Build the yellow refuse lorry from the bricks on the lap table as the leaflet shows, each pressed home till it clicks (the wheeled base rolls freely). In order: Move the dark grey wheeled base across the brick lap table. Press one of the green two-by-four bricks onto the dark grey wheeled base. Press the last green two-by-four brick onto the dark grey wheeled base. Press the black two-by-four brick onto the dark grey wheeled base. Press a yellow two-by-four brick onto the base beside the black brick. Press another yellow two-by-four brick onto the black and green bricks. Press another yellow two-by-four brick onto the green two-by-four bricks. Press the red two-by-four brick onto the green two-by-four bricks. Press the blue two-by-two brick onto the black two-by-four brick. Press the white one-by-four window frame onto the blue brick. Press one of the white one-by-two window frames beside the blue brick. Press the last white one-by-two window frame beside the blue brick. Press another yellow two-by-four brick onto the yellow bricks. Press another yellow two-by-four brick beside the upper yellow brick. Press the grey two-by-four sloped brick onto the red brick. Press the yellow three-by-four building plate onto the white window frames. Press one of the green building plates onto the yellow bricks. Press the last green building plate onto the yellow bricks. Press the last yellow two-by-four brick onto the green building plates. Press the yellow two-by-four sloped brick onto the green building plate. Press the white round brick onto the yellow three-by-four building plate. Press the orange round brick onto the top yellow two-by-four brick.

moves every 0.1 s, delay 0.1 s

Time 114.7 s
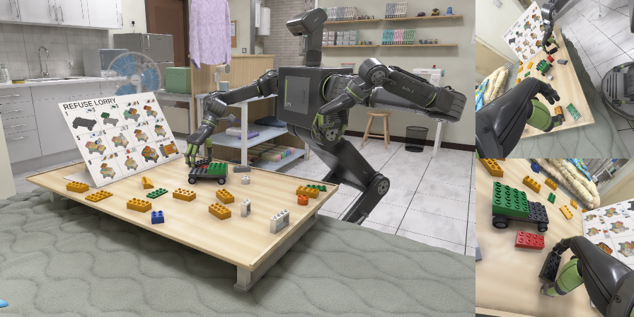C517 R463601565500600500433500425078t515500624i524593626m507593625r490540566l479539559e470556660 L569561508500600500592501462029t515475624i523431626m506431625r490460566l479461559e658539512

Rt500505500i500496500m500495500
Rt500505500m500495500
Rt500505500i500496500m500495500
Rt500504500i500496500m500495500
Rt500499500i500496500m500499500
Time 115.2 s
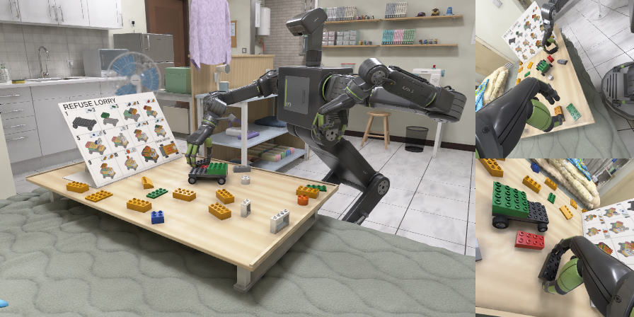C517 R463601565500600500433500425063t515508624i524586626m506585625r490540566l479539559e470556660 L569561508500600500592501462029t515475624i523431626m506431625r490460566l479461559e658539512

Rt500499500i500496500
Rt500506500i500499500m500497500
Rt501520498i499494499m500491498r500500498l500500498
Rt502532495i499488499m499486497r500500497
Rt502533494i499485498m499484496r500500497l501500497
Rt502533493i499483498m500482496r500500497
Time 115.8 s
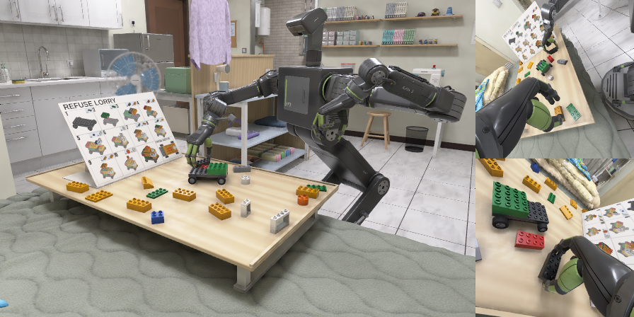C517 R463601565500600500433500426058t515510624i523584625m506583625r490540564l479539558e470556660 L569561508500600500592501462029t515475624i523431626m506431625r490460566l479461559e658539512

Rr500500497l501500498
Rr500500497l500500498
Rm499482496r500500497l500500498
R500497500
R500487499500499500500r500501498l500501498
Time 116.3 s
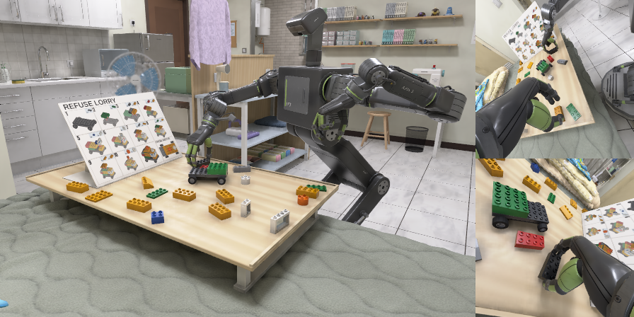C517 R463601565500600500433500425058t515511624i524583625m507583625r490540560l479539554e470556660 L569561508500600500592501462029t515475624i523431626m506431625r490460566l479461559e658539512

R500475497500497500500
R501465490500494500500
R503461482500490499500r499501498l500501499
R504467475500486499500
R505475469500484500500
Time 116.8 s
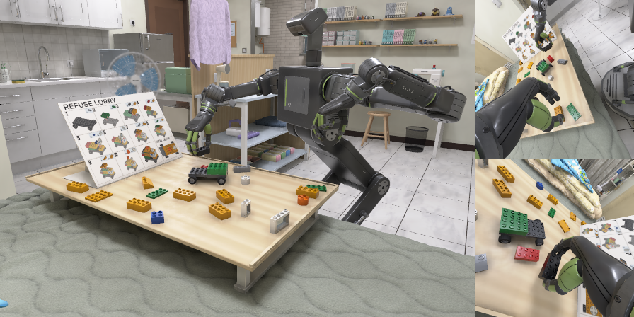C517 R464585559500600500443500418058t515511624i524583625m506583625r490541557l479541552e468550656 L569561508500600500592501462029t515475624i523431626m506431625r490460566l479461559e658539512

R505481467500483500500r500502499l500501499e501486472
R504483467499482499500e503488471
R504487468499482499500e505491471
R505492468499482500500
R505501470500483500500
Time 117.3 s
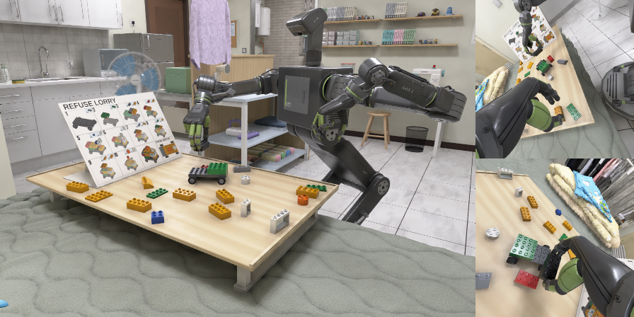C517 R466576540501600500473501404058t515511624i524583625m506583625r490543556l478542551e469543640 L569561508500600500592501462029t515475624i523431626m506431625r490460566l479461559e658539512

R504509473500485500500
R503515481499490500500
R501515490499495500500
R500509497
R501503500500499501500
